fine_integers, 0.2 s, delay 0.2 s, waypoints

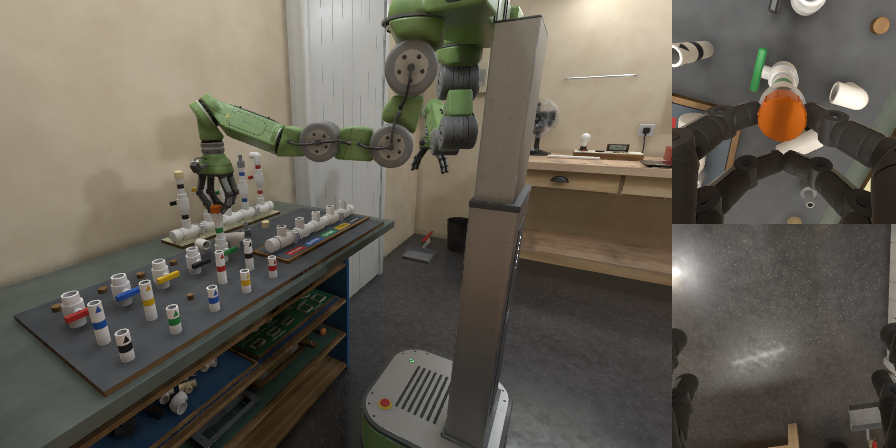R 260 -542 164, 0 0 -100, 99 -16 0, 126, tips 18 -74 147, 18 74 147, -18 74 147, -18 -74 147. L 547 395 168, -1 1 -100, 97 26 0, 23, tips 18 18 147, 18 -21 146, -18 -6 142, -18 6 142. Base. Camera -234 993 417, 52 -79 -31, -84 -54 -2
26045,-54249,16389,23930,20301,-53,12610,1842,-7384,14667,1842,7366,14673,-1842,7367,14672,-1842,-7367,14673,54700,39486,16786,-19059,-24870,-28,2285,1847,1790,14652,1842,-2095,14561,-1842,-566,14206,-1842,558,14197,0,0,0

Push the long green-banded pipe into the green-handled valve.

26045,-54249,16389,23933,20305,-54,12610,1842,-7381,14669,1842,7362,14675,-1842,7362,14675,-1842,-7362,14675,54364,39268,14986,-19118,-24962,-9,752,1843,-114,13822,1842,615,13518,-1842,544,13684,-1842,-459,13676,-2,6,0
